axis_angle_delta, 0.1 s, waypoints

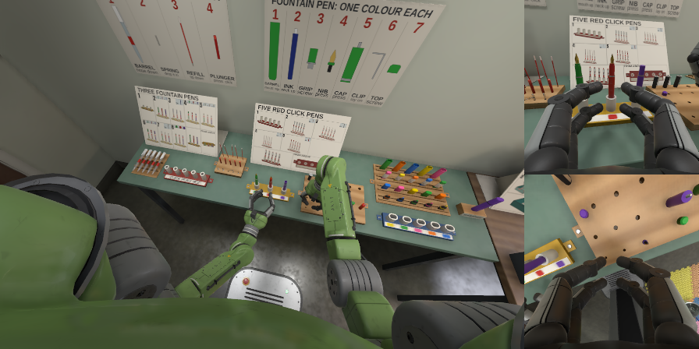R 466 -119 77, 0 1 -100, -38 -93 -1, 13, tips 19 -15 146, 18 15 146, -18 14 146, -18 -15 146. L 457 80 64, 99 -15 -2, -15 -99 0, 25, tips 18 20 147, 18 -21 146, -18 -20 146, -18 21 147. Base. Camera 98 15 840, 51 11 -85, 22 -98 0

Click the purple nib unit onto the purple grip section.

right position: -1.0 -4.8 -2.4; rotation: -0.72 -0.31 0.62 0.9; gripper: 1.4; index: 0.0 0.0 0.0; middle: 0.0 -0.1 0.0; ring: 0.0 0.0 0.0
left position: 0.0 0.0 0.0; rotation: 0.05 0.95 -0.32 0.6; gripper: 2.5; thumb: 0.0 0.0 0.0; index: 0.0 0.0 0.0; middle: 0.0 0.0 0.0; ring: 0.0 0.0 0.0
base: 0.0 0.0 0.0
